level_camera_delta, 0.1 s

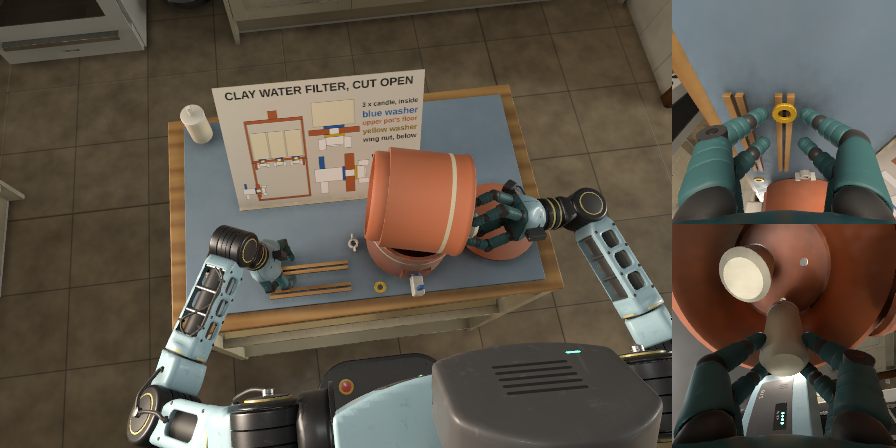R 236 854 290, -98 -13 -16, -6 92 -39, 35, tips 19 -25 130, 19 26 131, -19 24 131, -19 -24 131. L -120 1084 262, 30 95 3, -11 0 99, 32, tips 19 24 131, 19 -24 131, -19 -24 131, -19 24 131. Base. Camera 1941, 0 95 32, 100 0 0

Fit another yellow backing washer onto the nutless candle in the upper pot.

R481499502500500500485t500522492i501465484m501465484r501534484 L500501500500500500501t500500500i500500500m500500500r500500500 B500500500
